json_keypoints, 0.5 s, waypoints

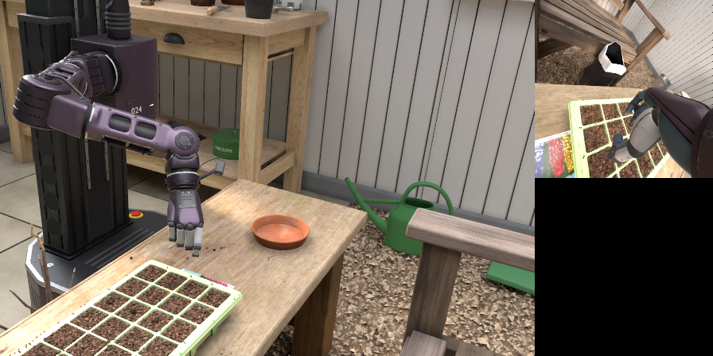R 527 -360 141, 1 0 -100, 66 -75 1, 25, tips 13 13 91, 14 66 92, 6 36 63, -8 34 55, -18 33 50. Camera 1025 -1095 675, -40 83 -39, 89 45 6
{"arm": {"points": [526.3, -359.4, 261.3, 512.3, -342.7, 141.2, 541.9, -376.6, 141.4], "thumb": [13.5, 13.3, 90.5], "index": [13.7, 65.7, 91.8], "middle": [5.5, 36.1, 62.6], "ring": [-8.4, 34.0, 55.5], "little": [-18.3, 33.3, 49.6]}}

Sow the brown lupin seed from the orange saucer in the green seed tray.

{"done": true}
